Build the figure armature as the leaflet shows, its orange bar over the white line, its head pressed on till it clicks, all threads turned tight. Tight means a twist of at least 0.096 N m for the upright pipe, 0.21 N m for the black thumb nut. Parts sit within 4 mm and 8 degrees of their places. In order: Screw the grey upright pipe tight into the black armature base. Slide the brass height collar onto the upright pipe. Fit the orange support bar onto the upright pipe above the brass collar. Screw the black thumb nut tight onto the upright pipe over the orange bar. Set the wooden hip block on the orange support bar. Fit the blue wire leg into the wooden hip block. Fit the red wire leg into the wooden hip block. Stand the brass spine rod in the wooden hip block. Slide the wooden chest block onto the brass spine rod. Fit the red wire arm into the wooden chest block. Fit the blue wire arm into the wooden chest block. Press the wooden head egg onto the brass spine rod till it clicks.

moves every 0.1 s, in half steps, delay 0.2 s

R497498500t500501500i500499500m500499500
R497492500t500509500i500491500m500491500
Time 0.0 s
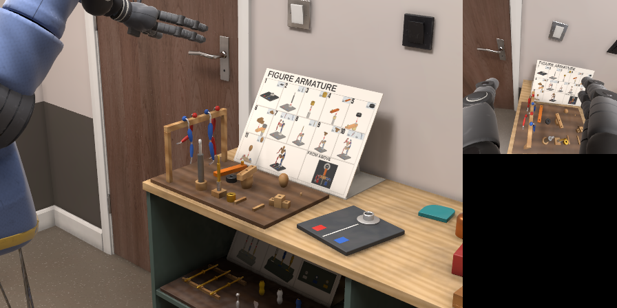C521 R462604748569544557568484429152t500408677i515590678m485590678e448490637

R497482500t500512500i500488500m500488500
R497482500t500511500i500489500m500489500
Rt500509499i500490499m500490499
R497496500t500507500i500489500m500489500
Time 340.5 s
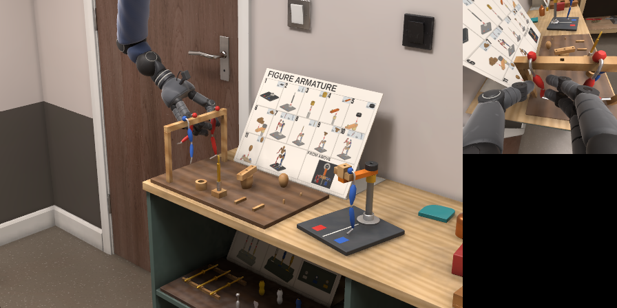C521 R481677771568560457437517424020t500478676i515520678m485520678e438536748

hold
hold
Ri500490500
Rt500512500
Rt500511502
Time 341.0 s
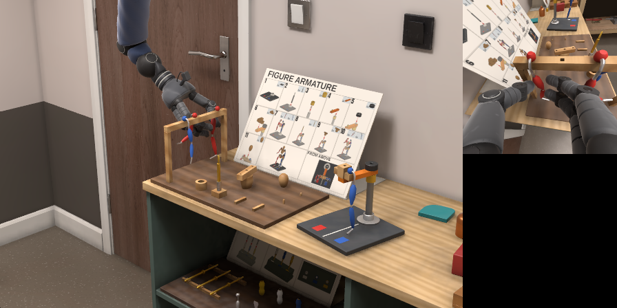C521 R481677771568559457438517424019t500478676i515519678m485520678e438537748

Rt500512500
Rt500509499i500495498
Rt500509496i500491497
Rt500507494i500487495
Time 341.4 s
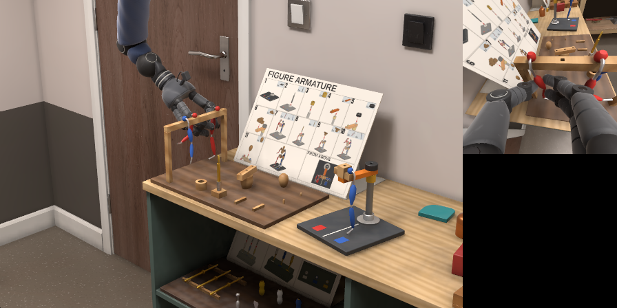C521 R481677771568559457438517424009t500486679i515514680m485520678e438537748

Rt500505494i500484493
Rt500503494i500481492
Rt500504494i500482492
hold
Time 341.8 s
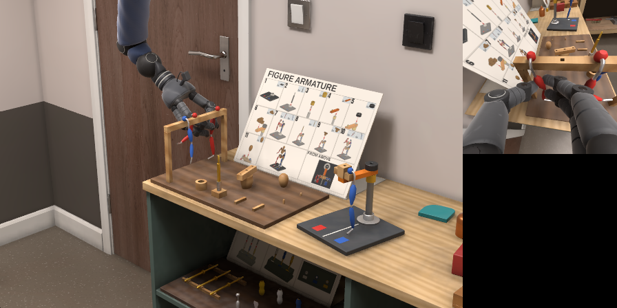C521 R481677771568559457438517424009t500485676i515513679m485520678e438537748

hold
R497492500
R494490500
R494486500
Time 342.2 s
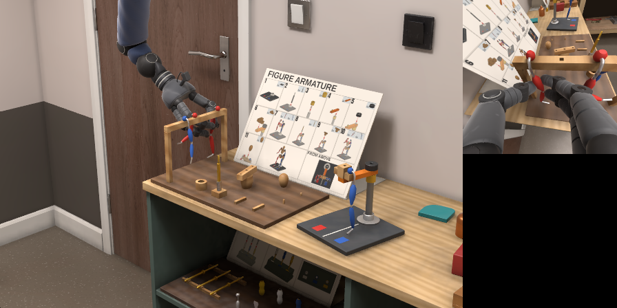C521 R481677770568560457437517424010t500482674i515510677m485520678e438537748

R494480500
R492474503501500501500
R490476504
R489484506
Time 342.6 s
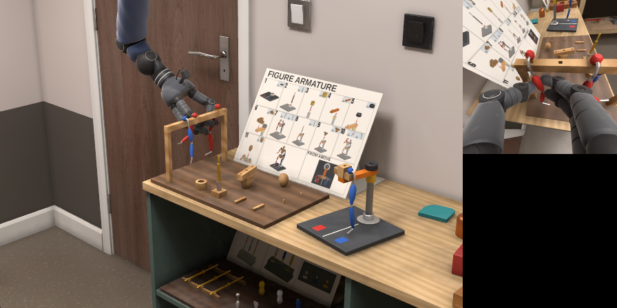C521 R481675771568560457438517424010t500482674i515509677m485520678e438535748

R492490506e487500510
R493492504
hold
hold
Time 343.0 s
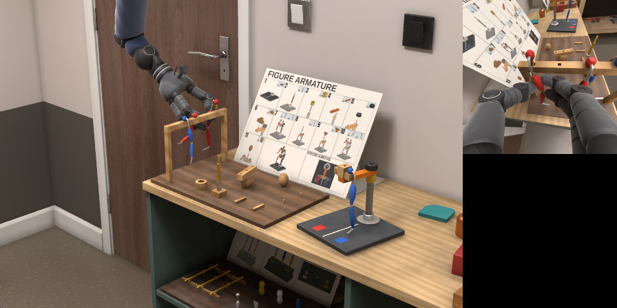C521 R479672772568560458437517424010t500483674i515509677m485520678e438532748

hold
hold
R497496500500498500500
hold
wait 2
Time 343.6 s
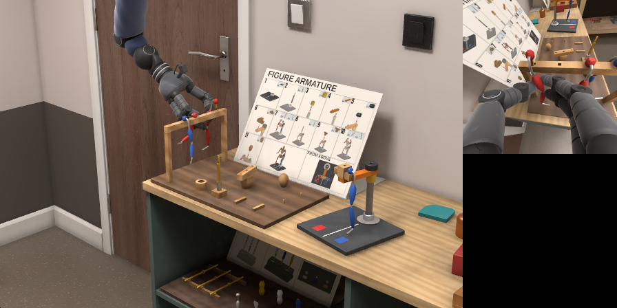C521 R479672772568560458438517423009t500483673i515509677m485520678e438531748

hold
hold
R496496499
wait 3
R490474516501500501500
R488450533e486470514
R497432544501500501500e482456519
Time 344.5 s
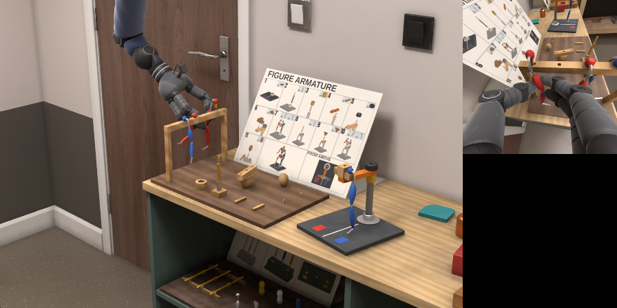C521 R479672772568560458438517423009t500483673i515509677m485520678e438531748

R511426546e486452512
R529418547501500501500e494450506
R541414550
R549412550
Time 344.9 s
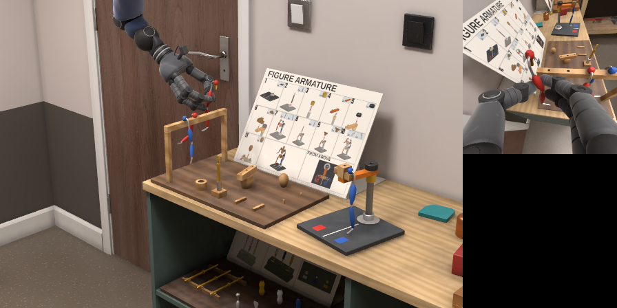C521 R480658782567562459438517423009t500483673i515509677m485520678e436521751

R550424543
R561434528501500499500
R572450508
R583470483500504497500e533512474
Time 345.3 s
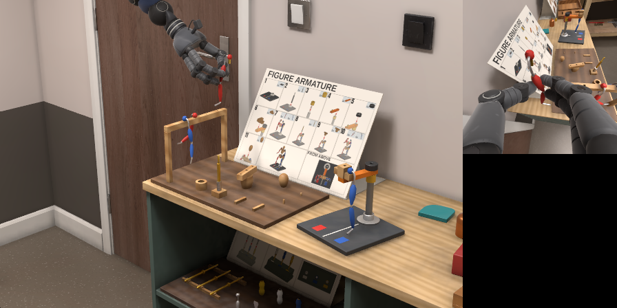C521 R491642791567562459438517424009t500483673i515508677m485520678e436511751

R591482466499506496500e539528471
R594494451497506497500e540532467
R594492446497506497500e539530468
R588496437497506497500e540532464
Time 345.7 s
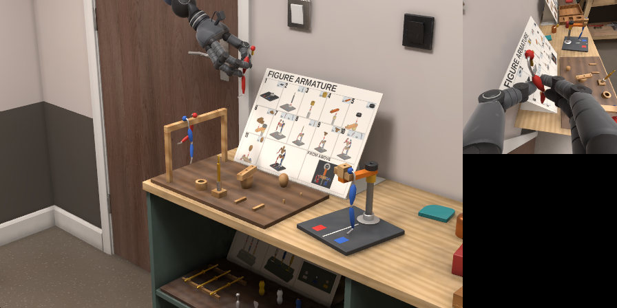C521 R509637787566561457435517426009t500483673i515508677m485520678e443510745

R585488437499506496500e540524464
R581498430497508497500e539532462
R581490428497508497500
R576500421497506497500
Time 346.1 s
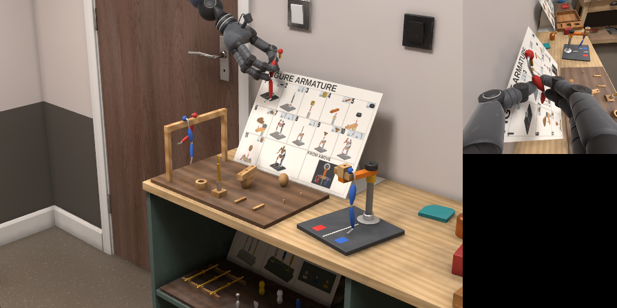C521 R531636773564559451431516429009t500483673i515508677m485520678e454514735

R575494422497506497500
R570494418499506499500
R566496414499506499500
R565496410499506499500
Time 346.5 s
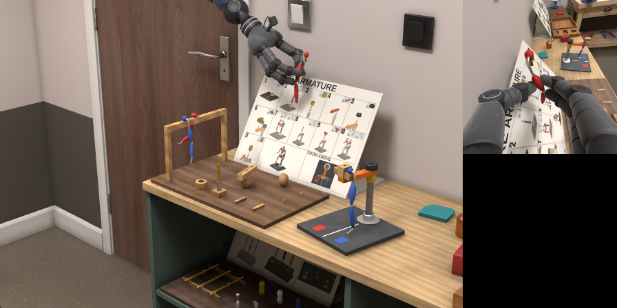C521 R545636758562558447428515432008t500483673i515508677m485520678e460515727

R560496408499506499500
R556494404499506499500
R548494410499506499500
R527496440
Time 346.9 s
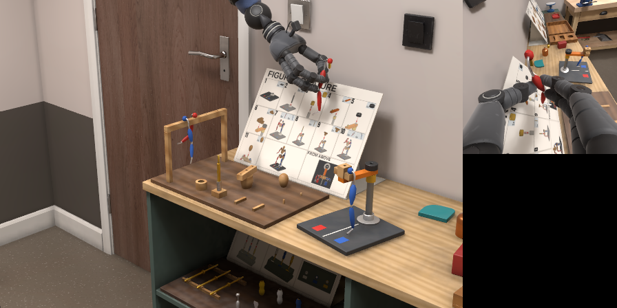C521 R559636740560557444425515435008t500483673i515508677m485520678e469516715

R508496477
hold
hold
R515496459500502500500
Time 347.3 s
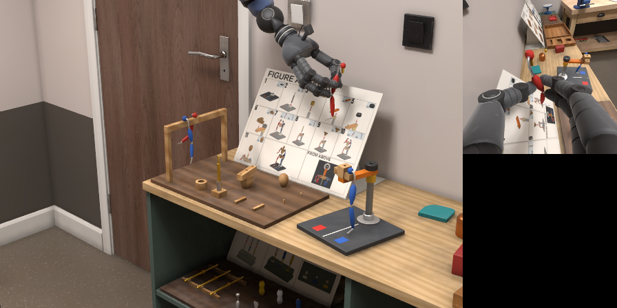C521 R564636729559556442424515437009t500483673i515508677m485520678e474515707

R534496416499506499500
R542496390499508499500
R535496392499506499500
R527496391499506499500
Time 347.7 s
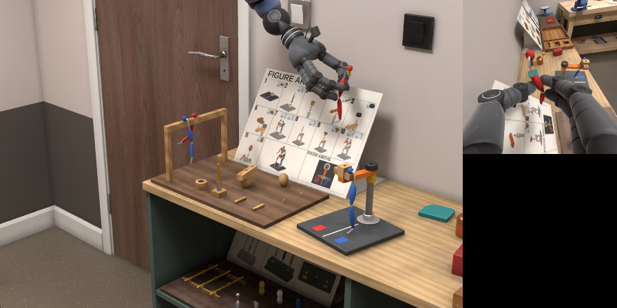C521 R569636719558556440422515439010t500482673i515509677m485520678e477515701

R520496392499508499500
R513496391499508499500
R509496392499508499500
R499502394499506499500
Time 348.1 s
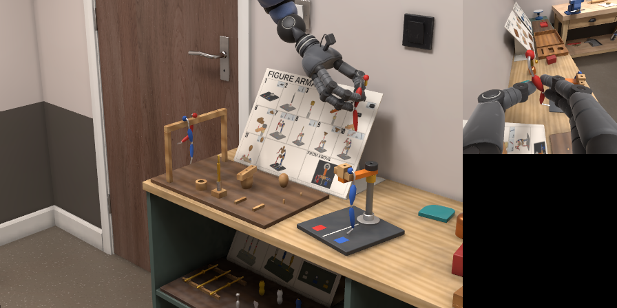C521 R575636693555555437419515443010t500482673i515509677m485520678e485513682

R488510405499506499500
R472528423499506499500e512528450
R456544444
R441562463
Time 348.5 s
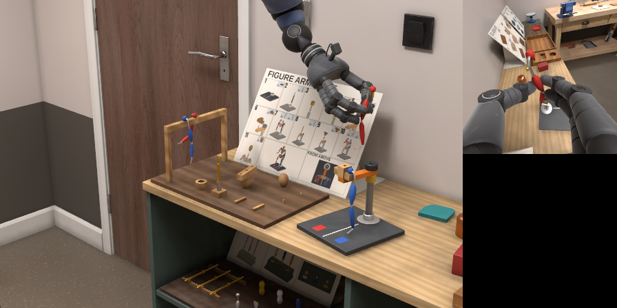C521 R575638675553554434417515446010t500482673i515509677m485520678e488512669

R433572480
R430580486
R433578489
R445574486
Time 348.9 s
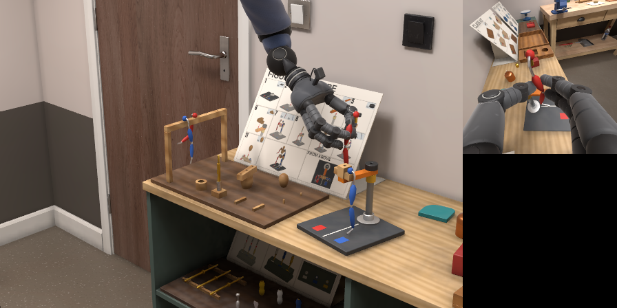C521 R561655668553553434417515446010t500482673i515509677m485520678e489521665

R457564487e492548520
R476550491
R486534497
R493520499
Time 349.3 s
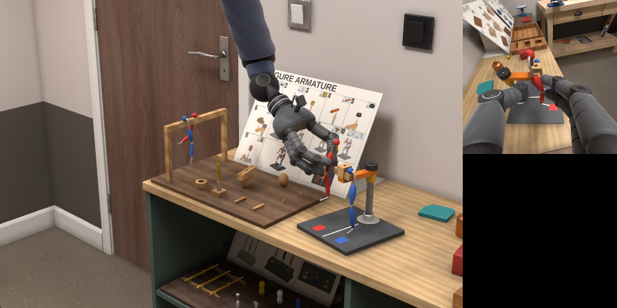C521 R553668665553553433417515446010t500482673i515509677m485520678e488529667

R496508499e500528489
R497502497501500501500e501524484
R499498496e501520487
Re500514494
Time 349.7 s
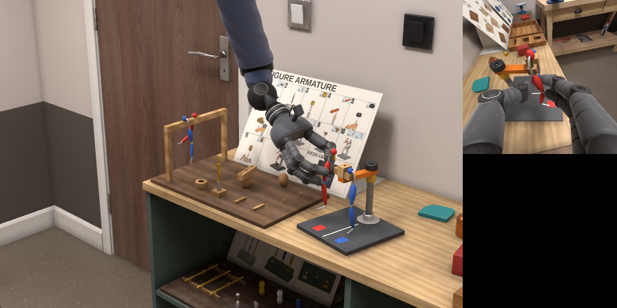C521 R552672665552553433417515447010t500482673i515509677m485520678e488534668

hold
hold
hold
R500500494500498500500
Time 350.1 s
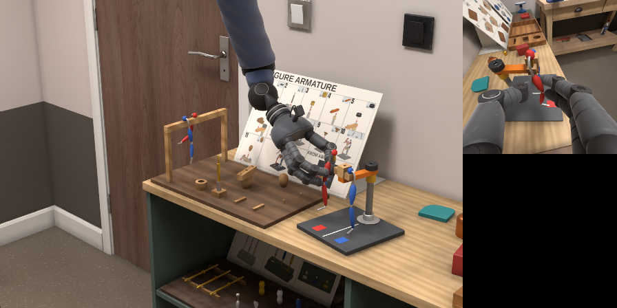C521 R552672665552554434417515447010t500482673i515509677m485520678e488535666

R503506491500496503500
R505508489501494504500
R505506491e501516479
R504504493501496501500e502520472
R501502496e501520479
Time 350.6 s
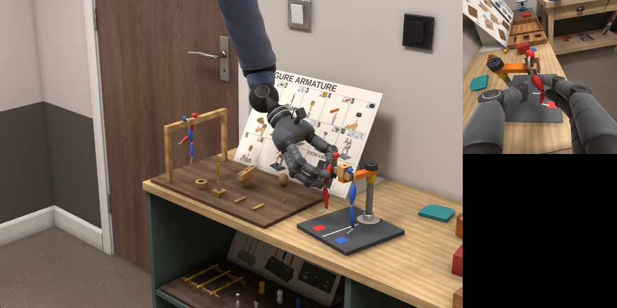C521 R553674664553555435418513445010t500482673i515509677m485520678e488535664

hold
R497496500500498500500
hold
hold
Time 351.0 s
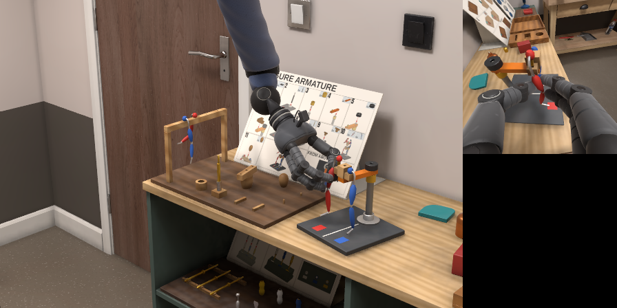C521 R554675663553556436419513443010t500482673i515509677m485520678e489537659

hold
hold
hold
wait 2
R497496500500502500500
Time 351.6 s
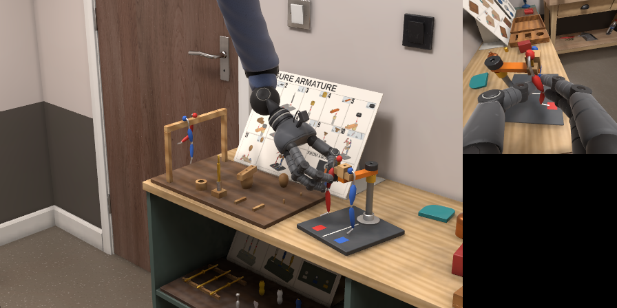C521 R554676663554556437419513443010t500482673i515509677m485520678e489537659

R497498500
hold
R496498499
hold
hold
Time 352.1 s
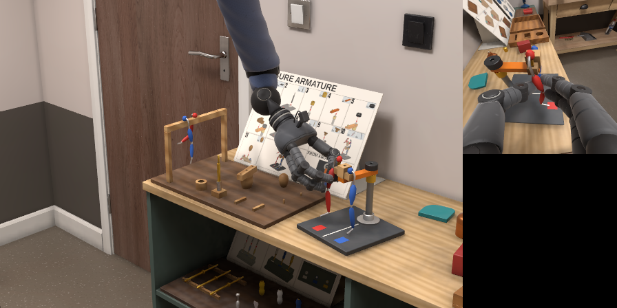C521 R554676663553556436419513443010t500482673i515509677m485520678e489538659

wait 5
R499496499
hold
R497498500
R497498500
R497498500
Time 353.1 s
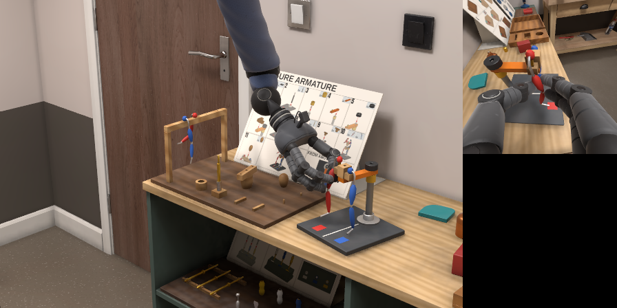C521 R555676663553556436419513443010t500482673i515509677m485520678e489538659

R497498500
R497498500
hold
hold
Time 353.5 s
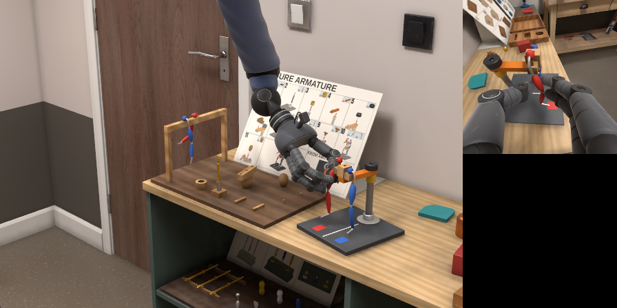C521 R555677663553556436419513443010t500482673i515509677m485520678e489538660

hold
hold
R496500499
R496504499
R497506500
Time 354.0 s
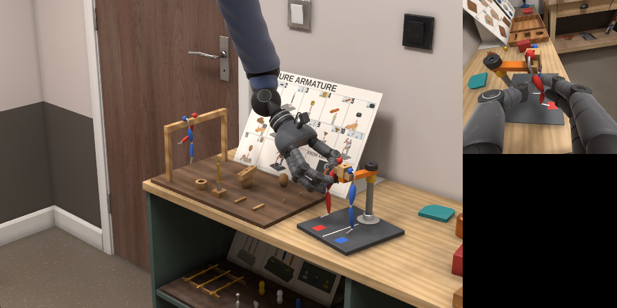C521 R555677663553556436419513443010t500482673i515509677m485520678e489538660

R497504500
R497504500
R497504500
R496502499
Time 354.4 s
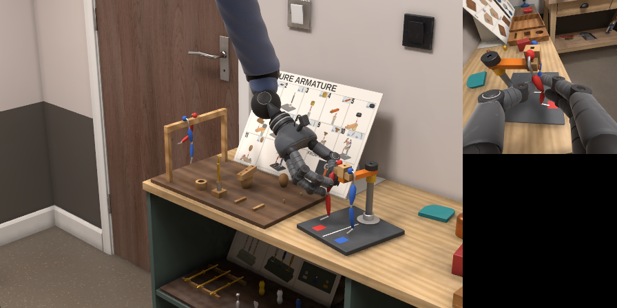C521 R555678663553556436419513443010t500482673i515509677m485520678e488540660

R496500499
hold
hold
hold
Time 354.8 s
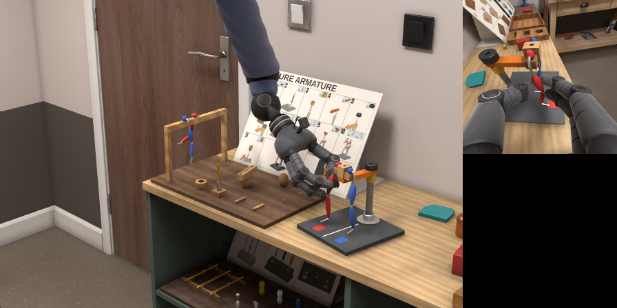C521 R555680663553556436419513443010t500482673i515509677m485520678e488541661

Rt500502502i500501501
Rt500499500i500499500
Rt500499500i500501500m500502500
Rt500497499i500501499m500503500
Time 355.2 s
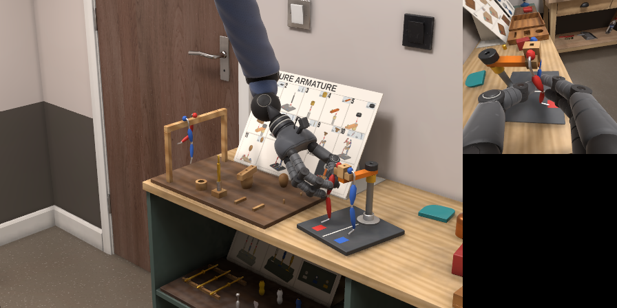C521 R555680663553556436419513443011t500482675i515511678m485520678e488541661

Ri500502499m500502500
hold
hold
Ri500506500
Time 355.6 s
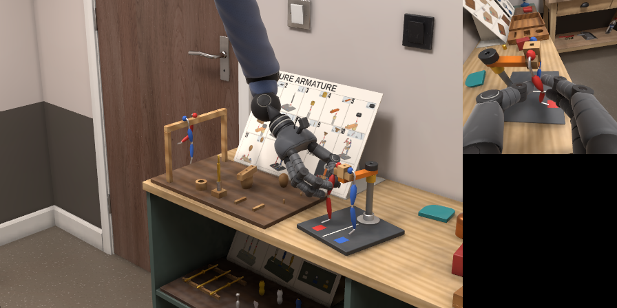C521 R554680663553556436419513443016t500479674i515512677m485522678e488541661

Rt500499502i500510501
R496496501
R493494502t500498502
R489494506500498500500
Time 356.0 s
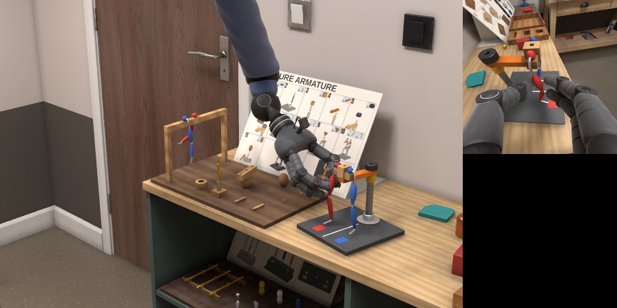C521 R554680663553556436419513443021t500478675i515520678m485522678e488541661

R482490513500496503500
R471486525500496503500i500501500
R455476535499492504500t500499500
R440464542497484509500
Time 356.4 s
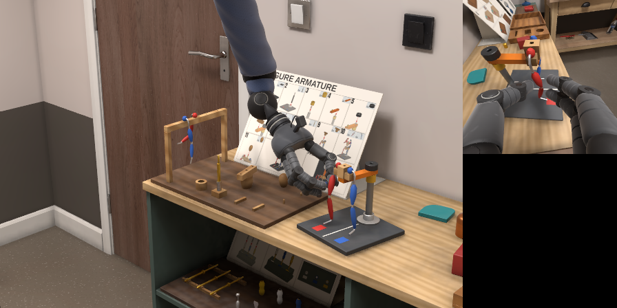C521 R552679665554557437419512442023t500477676i515522678m485522678e488540661

R427452544496476513500
R417446540495468517500e508448483
R409448540493462519500e507448484
R405454542492458520500e504456487
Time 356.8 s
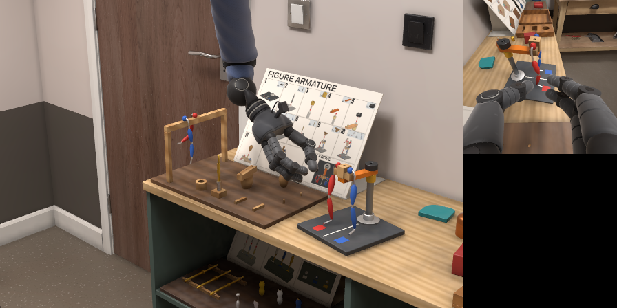C521 R540672674558560444428505431024t500476676i515523678m485522678e489533660

R403466543489456520500e503466494
R402476544488454519500e503474503
R401484546488452516500e499486513
R398492546486450514500e499494521
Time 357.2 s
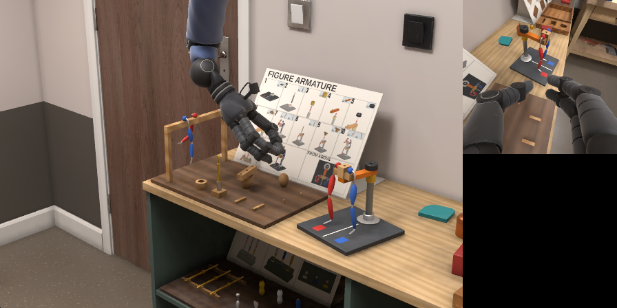C521 R518663685565566462457491410024t500476676i515523678m485522678e491521658

R396494547486450514500e495494531
R396498547486450512500
R398498546486450509500
R400502543485450507500
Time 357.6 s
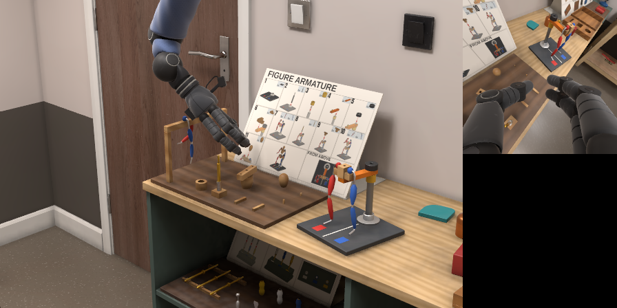C521 R500662694568570478488480403024t500476676i515523678m485522678e490520662

R412514540485456505500e484522563
R426534534489462503500e479534563
R444558527492472500500e480556553
R461580518494480500500e484570531
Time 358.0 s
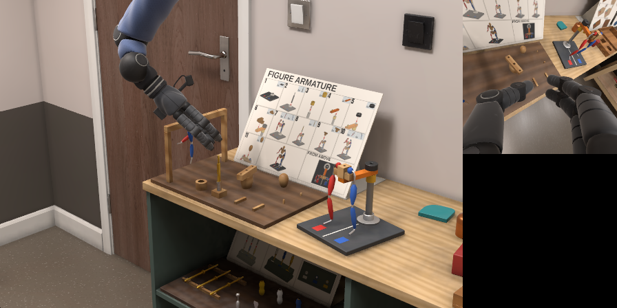C521 R481665704570571494522470407024t500476676i515523678m485522678e487522676

R476590510496486501500e485566519
R489588506497490500500e490564504
R503570506500494500500e500552477
R510550504500496500500e513540449
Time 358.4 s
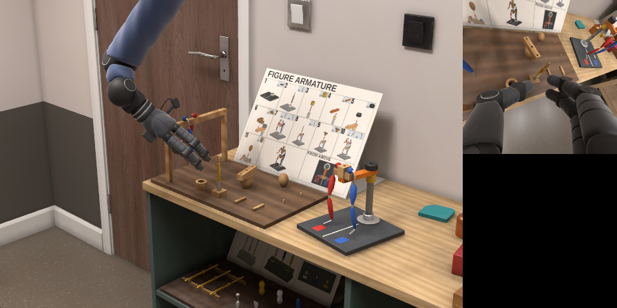C521 R475684708570571501535466413024t500476676i515523678m485522678e481539688

R516528501e516528437
R514510500e519512440
R508500500e516504449
Re513504454
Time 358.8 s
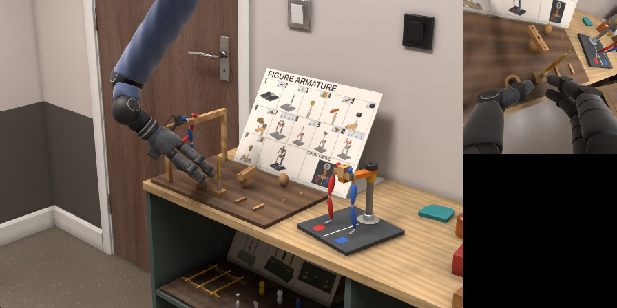C521 R477692709570571501537465414024t500476676i515523678m485522678e482546682

R499496499e511506463
Re509510462
hold
hold
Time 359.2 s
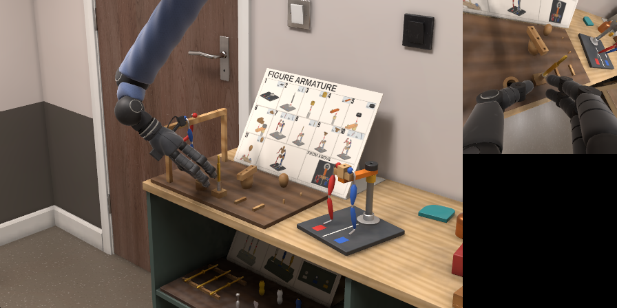C521 R479692708570571502537466414024t500476676i515523678m485522678e484549673

hold
R499502501501498501500e505502472
R504506504e510506455
R520508502e513506440
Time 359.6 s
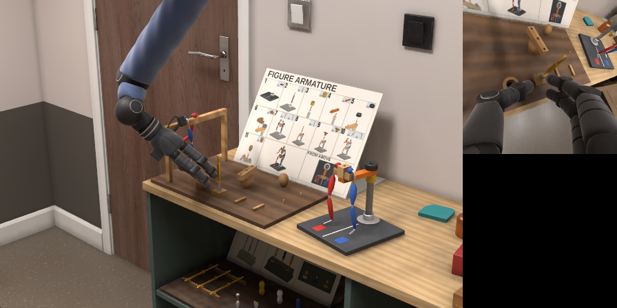C521 R479693709570571502537466414024t500476676i515523678m485522678e484549672

R533504504e514500433
R535502501e513494438
R531500502e509494450
R517500502e508496460
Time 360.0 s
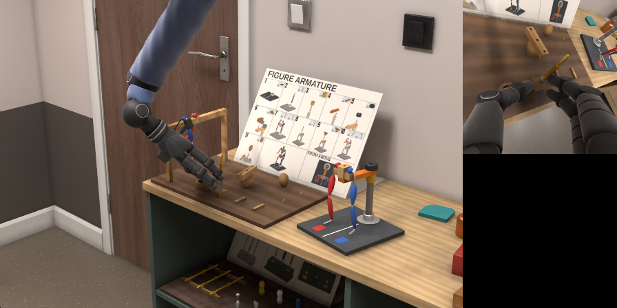C521 R484695709570572502538466414024t500476676i515523678m485522678e486551662

R506498500e505498469
R500496500e504496482
hold
R497496500500500500500
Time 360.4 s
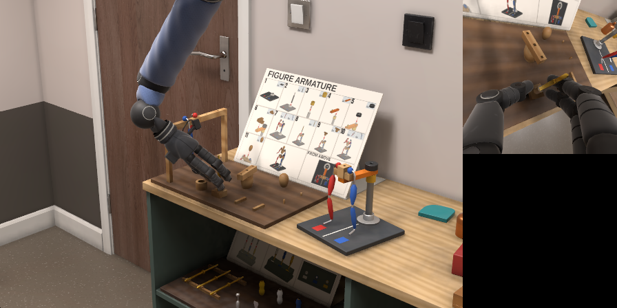C521 R488695710569572503538467414024t500476676i515523678m485522678e487552654

hold
hold
Rt500509500m500490500
Rt500510500
Rm500489500
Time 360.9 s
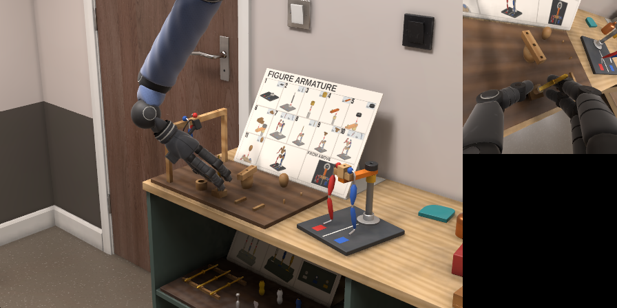C521 R488695710569572503538467414024t500476676i515523678m485522678e487551653

hold
Rt500502500m500495499
Rt500504500m500493498
Rt500505500m500491497
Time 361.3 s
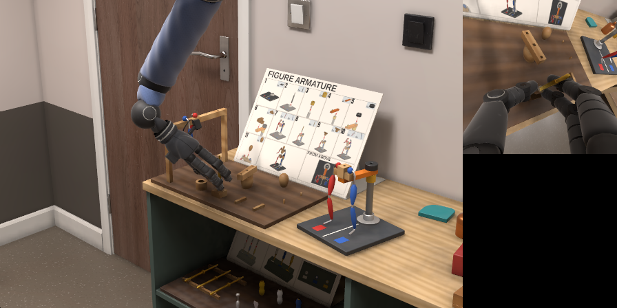C521 R488695710569572503538467414011t500484677i515523678m485513679e487551653

Rt500506499m500489496
Rt500507498m500488496
Rt500507497m500487495
hold
